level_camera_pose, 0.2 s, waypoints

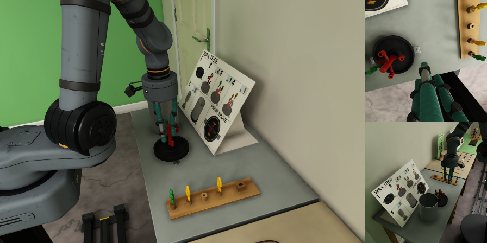R -86 458 646, -1 100 -1, 71 0 -70, 33. Base. Camera 1389, -4 54 84, 100 7 0
R479615412499600499571500430033 B500500500

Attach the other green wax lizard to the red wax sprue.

R480616399500600499571499430033
